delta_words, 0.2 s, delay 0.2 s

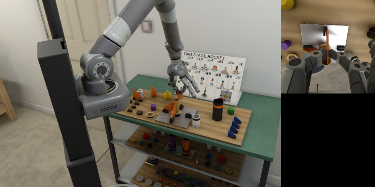R 162 743 1289, 8 100 -3, 87 -9 -49, 0, tips 0 -13 175, 30 100 175, 0 8 178, -30 99 175. Base. Camera 912, -4 50 87, 100 9 0

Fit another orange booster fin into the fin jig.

R left 5 down 34 near 8 tipaway 1 tipleft 1t500508497i500500500m500486494r500500500 B500500500
